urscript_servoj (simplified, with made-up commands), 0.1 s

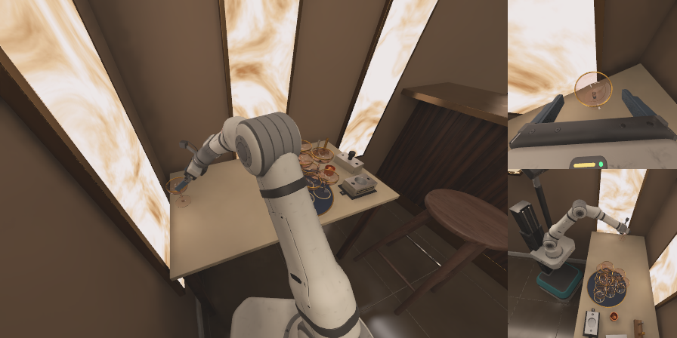R joints -33 35 90 58 46 82, 543 477 155, -3 70 -71, 100 4 -1, 110. Torso joints 380. Base. Head 3 40. Camera 9 154 662, 77 3 -64, 4 -100 0
servoj([-0.5778, 0.6152, 1.5682, 1.0172, 0.7966, 1.4246])
rq_move(0)
set_torso([0.380])
set_base([0.000, 0.000, 0.0000])
set_head([0.0440, 0.6942])

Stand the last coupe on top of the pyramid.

servoj([-0.5764, 0.6182, 1.5611, 1.0111, 0.8056, 1.4242])
set_base([0.000, 0.000, 0.0001])
